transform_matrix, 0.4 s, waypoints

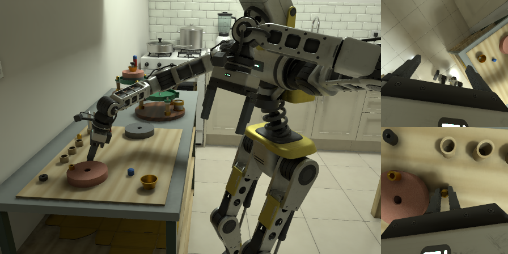R 637 -226 26, 37 -7 -93, -18 -98 0, 18. L 396 280 311, 30 6 -95, 21 -98 0, 110. Base. Camera 776 880 575, -41 -83 -37, -90 44 2
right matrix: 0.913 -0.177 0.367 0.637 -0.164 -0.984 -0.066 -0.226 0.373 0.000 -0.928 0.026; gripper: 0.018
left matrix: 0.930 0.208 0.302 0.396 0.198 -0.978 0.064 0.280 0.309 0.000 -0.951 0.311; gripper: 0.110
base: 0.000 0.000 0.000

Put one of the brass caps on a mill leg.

right matrix: 0.911 -0.196 0.363 0.609 -0.184 -0.981 -0.068 -0.262 0.370 -0.005 -0.929 0.065; gripper: 0.000
